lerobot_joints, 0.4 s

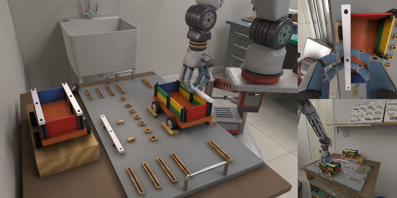R joints 55 16 134 1 30 5, 497 -312 132, 0 0 -100, 49 -87 0, 10, tips 18 -13 145, 18 13 145, -18 13 145, -18 -13 145. Torso joints 416. Base. Camera 1342 -412 546, -87 -7 -48, -8 100 1
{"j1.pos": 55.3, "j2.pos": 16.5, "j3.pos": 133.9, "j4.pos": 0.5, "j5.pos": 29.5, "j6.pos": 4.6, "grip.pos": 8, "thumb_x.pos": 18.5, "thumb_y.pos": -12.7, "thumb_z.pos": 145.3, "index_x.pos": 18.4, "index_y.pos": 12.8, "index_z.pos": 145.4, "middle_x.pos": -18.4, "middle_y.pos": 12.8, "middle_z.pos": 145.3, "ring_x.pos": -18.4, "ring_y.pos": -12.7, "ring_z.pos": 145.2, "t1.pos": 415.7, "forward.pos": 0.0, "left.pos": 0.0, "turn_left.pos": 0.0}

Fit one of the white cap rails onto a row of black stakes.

{"j1.pos": 55.3, "j2.pos": 17.4, "j3.pos": 134.1, "j4.pos": 0.5, "j5.pos": 28.4, "j6.pos": 4.6, "grip.pos": 0, "thumb_x.pos": 18.5, "thumb_y.pos": -1.7, "thumb_z.pos": 140.3, "index_x.pos": 18.4, "index_y.pos": -4.7, "index_z.pos": 136.9, "middle_x.pos": -18.4, "middle_y.pos": -4.2, "middle_z.pos": 137.3, "ring_x.pos": -18.4, "ring_y.pos": 4.3, "ring_z.pos": 137.2, "t1.pos": 415.7, "forward.pos": 0.0, "left.pos": 0.0, "turn_left.pos": 0.0}
